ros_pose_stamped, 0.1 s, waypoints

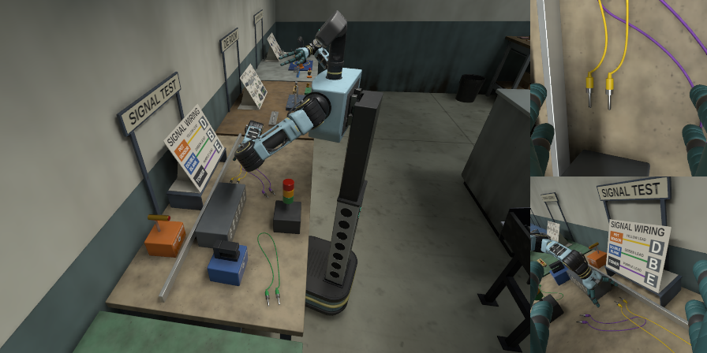R 397 -367 543, 37 91 -16, 89 -40 -21, 112, tips 19 -66 131, 19 66 131, -19 66 131, -19 -66 131. L 438 106 147, 32 -10 -94, -92 -28 -28, 111, tips 19 63 131, 19 -64 131, -19 -64 131, -19 64 131. Base. Camera -228 1213 973, 37 -72 -59, -90 -44 -3
right_pose: {position: {x: 0.3973, y: -0.3670, z: 0.5426}, orientation: {x: -0.675, y: -0.356, z: -0.494, w: 0.417}}
right_gripper: {position: 0.1117}
right_thumb: {thumb_x: 0.0186, thumb_y: -0.0658, thumb_z: 0.1312}
right_index: {index_x: 0.0186, index_y: 0.0657, index_z: 0.1312}
right_middle: {middle_x: -0.0186, middle_y: 0.0657, middle_z: 0.1312}
right_ring: {ring_x: -0.0186, ring_y: -0.0657, ring_z: 0.1312}
left_pose: {position: {x: 0.4378, y: 0.1058, z: 0.1468}, orientation: {x: -0.783, y: 0.598, z: -0.159, w: 0.059}}
left_gripper: {position: 0.1107}
left_thumb: {thumb_x: 0.0186, thumb_y: 0.0631, thumb_z: 0.1315}
left_index: {index_x: 0.0186, index_y: -0.0637, index_z: 0.1314}
left_middle: {middle_x: -0.0186, middle_y: -0.0637, middle_z: 0.1314}
left_ring: {ring_x: -0.0186, ring_y: 0.0637, ring_z: 0.1315}
base: {forward: 0.0000, left: 0.0000, turn_left: 0.000}

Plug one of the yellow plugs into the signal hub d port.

right_pose: {position: {x: 0.3975, y: -0.3671, z: 0.5425}, orientation: {x: -0.675, y: -0.356, z: -0.494, w: 0.417}}
left_pose: {position: {x: 0.4576, y: 0.0996, z: 0.1302}, orientation: {x: -0.787, y: 0.603, z: -0.129, w: 0.031}}
left_gripper: {position: 0.0897}
left_thumb: {thumb_x: 0.0185, thumb_y: 0.0521, thumb_z: 0.1315}
left_index: {index_x: 0.0186, index_y: -0.0527, index_z: 0.1314}
left_middle: {middle_x: -0.0186, middle_y: -0.0527, middle_z: 0.1314}
left_ring: {ring_x: -0.0186, ring_y: 0.0527, ring_z: 0.1314}
base: {forward: 0.0001, left: 0.0003, turn_left: 0.000}
